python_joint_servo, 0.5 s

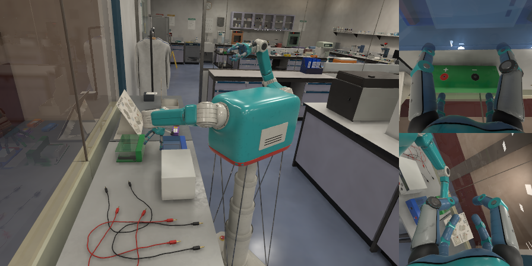R joints 71 52 0 115 114 -71 77, 340 -120 651, 13 97 -21, 95 -6 32, 39, tips 0 -27 123, 26 0 123, 0 26 123, -26 0 123. L joints 65 41 -74 78 55 -86 69, 557 289 89, 19 35 -92, -93 -22 -28, 126, tips 0 74 122, 73 0 123, 0 -73 123, -73 0 123. Torso joints 564. Base. Camera -755 919 813, 73 -55 -41, -59 -81 5
right.servo_j([1.236, 0.904, -0.003, 2.007, 1.986, -1.245, 1.340])
right.gripper.move(0.039)
right.move_thumb(0.000, -0.027, 0.123)
right.move_index(0.026, 0.000, 0.123)
right.move_middle(0.000, 0.026, 0.123)
right.move_ring(-0.026, 0.000, 0.123)
left.servo_j([1.137, 0.708, -1.293, 1.354, 0.968, -1.498, 1.204])
left.gripper.move(0.126)
left.move_thumb(0.000, 0.074, 0.122)
left.move_index(0.073, 0.000, 0.123)
left.move_middle(0.000, -0.073, 0.123)
left.move_ring(-0.073, 0.000, 0.123)
torso.move(0.564)
base.move(0.000, 0.000, 0.000)

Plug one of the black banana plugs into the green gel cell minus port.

right.servo_j([1.238, 0.903, -0.006, 2.007, 1.985, -1.245, 1.341])
right.gripper.move(0.040)
right.move_index(0.027, 0.000, 0.123)
right.move_middle(0.000, 0.027, 0.123)
right.move_ring(-0.027, 0.000, 0.123)
left.servo_j([1.148, 0.732, -1.280, 1.348, 0.986, -1.500, 1.169])
left.gripper.move(0.123)
left.move_thumb(0.000, 0.064, 0.123)
left.move_index(0.065, 0.000, 0.123)
left.move_middle(0.000, -0.063, 0.123)
left.move_ring(-0.063, 0.000, 0.123)
